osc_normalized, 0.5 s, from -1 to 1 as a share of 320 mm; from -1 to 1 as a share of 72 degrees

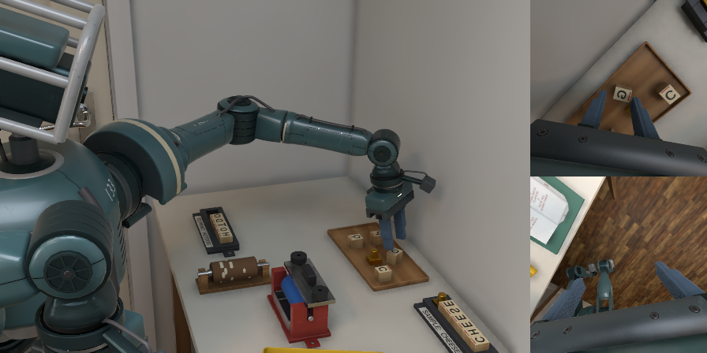R 396 -332 331, 0 0 -100, 0 -100 0, 110. L 401 627 56, 16 5 -99, -25 -96 -9, 38. Base. Camera 744 -711 830, -39 82 -42, 90 43 0

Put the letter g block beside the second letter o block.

[0.000, 0.000, 0.000, 0.000, 0.000, 0.000, -1.00, 0.010, -0.014, -0.032, 0.000, 0.000, -0.003, 0.31, 0.000, 0.000, 0.000]
